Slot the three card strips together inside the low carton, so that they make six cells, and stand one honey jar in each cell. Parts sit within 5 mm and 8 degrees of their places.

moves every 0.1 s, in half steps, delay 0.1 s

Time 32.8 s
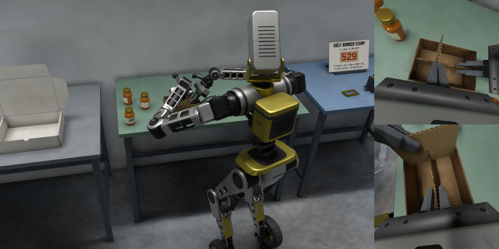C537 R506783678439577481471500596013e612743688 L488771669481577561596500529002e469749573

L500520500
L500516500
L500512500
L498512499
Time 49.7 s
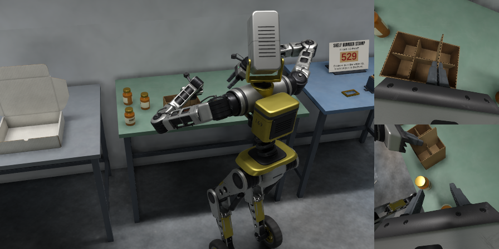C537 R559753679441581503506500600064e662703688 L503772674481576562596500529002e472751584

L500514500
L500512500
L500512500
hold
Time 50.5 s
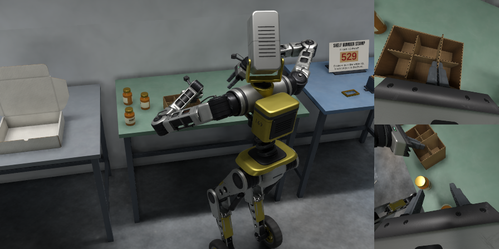C537 R559753679441581503506500600064e662703688 L503777674481576562596500529002e473753583

L500526500
L500522500
L500516500
L500512500
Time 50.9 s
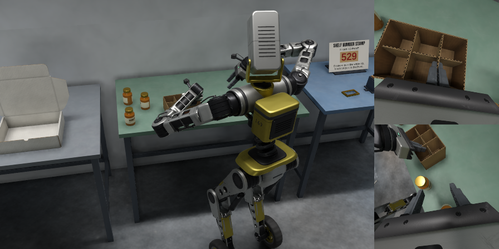C537 R559753679441581503506500600064e662703688 L503782674481576562596500529002e474755582

hold
hold
hold
L501502498498500499528
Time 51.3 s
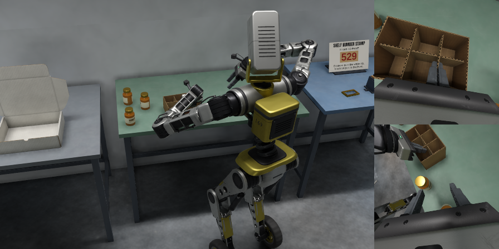C537 R559753679441581503506500600064e662703688 L503783674481576562596500529002e474755581

hold
hold
hold
L499484502e495488508
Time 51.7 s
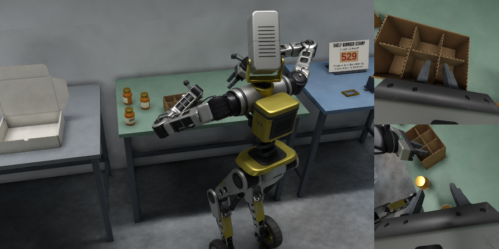C537 R559753679441581503506500600064e662703688 L503783674482576562596500529030e474755581

L499458502
L500434500
L500418500
L483420496500498500534
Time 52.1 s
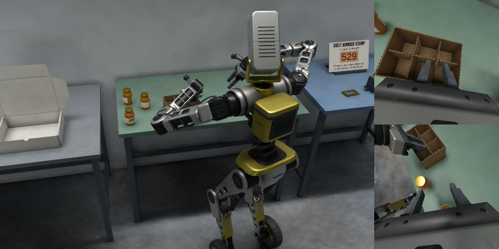C537 R559753679441581503506500600064e662703688 L503773674481576562596500529030e472752583

L456432490500494500500
L428450486499490502500
L407468482499490502500
L398478481500488500500
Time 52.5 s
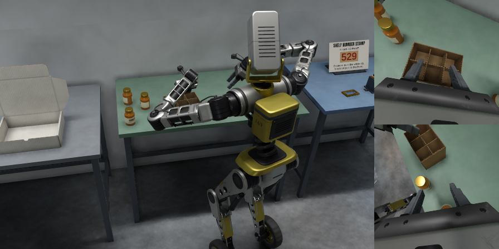C537 R559753679441581503506500600064e662703688 L492760671478577561594500534064e469745583

L394480479501488498500
L394478479500488500500
L394478479500488500500
L396480480500488500500
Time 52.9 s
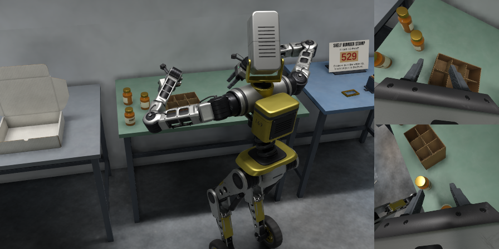C537 R559753679441581503506500600064e662703688 L469755667473577558591500542064e465739571

L396480480502488501500
L397478478502488501500
L399478479499488502500
L411482483499490502500
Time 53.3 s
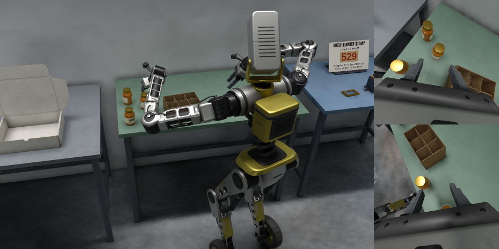C537 R559753679441581503506500600064e662703688 L447751662468576556587500550064e463735564

L431488486500492500500
L454492489500494500500
L479494496
L496498499
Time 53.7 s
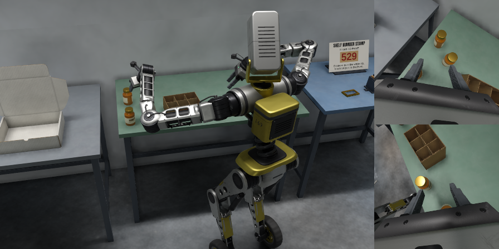C537 R559753679441581503506500600064e662703688 L434748659465577554584500554064e463733563

hold
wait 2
B500500499
B499500489
B497500471
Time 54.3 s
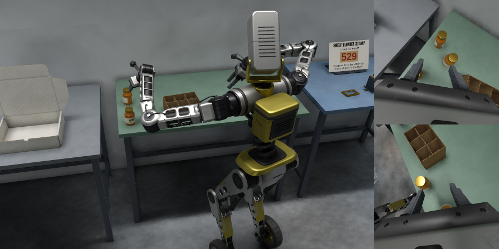C537 R559753679441581503506500600064e663703687 L434748659465576554584500554064e463733563

R503500499 L503500502 B496500455
R504500501 B495500448
L501500503 B495500452
B497500467
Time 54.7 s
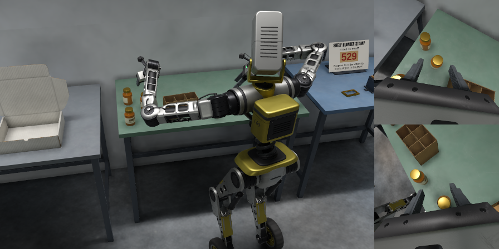C537 R571753681442581510517500598064e675703677 L445748676472577558590500544064e462733577

R498500499 L498500499 B499500486
R496500499 L497502498
hold
hold
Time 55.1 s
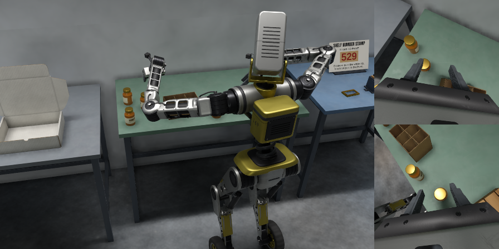C537 R578753681443581514523500597064e681703671 L451748684475577559592500538064e463733584

hold
hold
R500502500 L506500499500502500500
R500514500 L529504495500510500500
R500528500 L557508489498520499500
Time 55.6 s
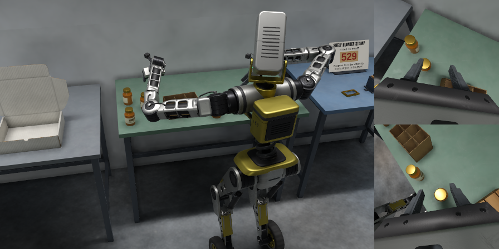C537 R577753681443581514523500597064e681703671 L451748683475577560593500538064e463733583

R500532500 L584510485497528501500
R500526500 L600512482497534501500
R500514500 L606512481497536501500
R500506500 L607512479497536501500
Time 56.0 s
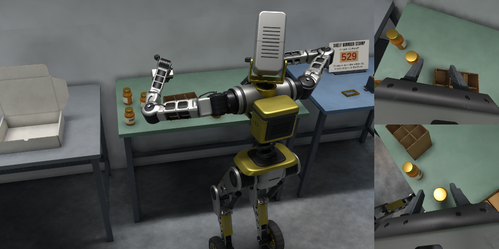C537 R577759681443581514523500597064e681706672 L468750681487577562598501519064e462733580

L608514477497538501500
L608514477498538499500
L609514480497538498500
L609514480496538499500
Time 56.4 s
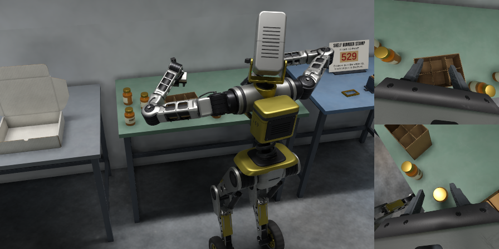C537 R577760681443581514523500597064e680706672 L491753676504578562600502492064e463735579

L608512477497536501500
L607512475498536499500
L606512476498538499500
L605514478497538501500
